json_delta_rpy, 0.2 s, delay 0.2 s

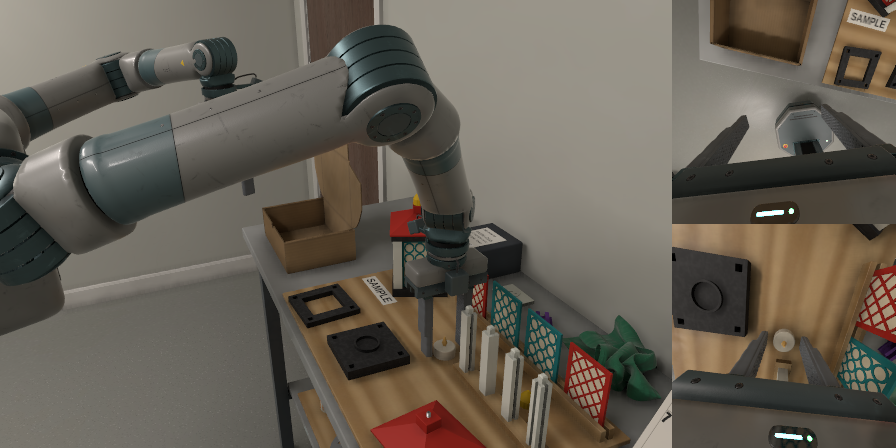R 638 -389 32, 0 0 -100, 94 -35 0, 57. L 537 122 238, 0 0 -100, 0 -100 0, 128. Base. Camera -9 -923 633, 57 72 -40, 77 -64 -5

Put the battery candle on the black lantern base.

{"right": {"position": {"x": -0.6, "y": -0.3, "z": 0.0}, "grip": 0.22}}
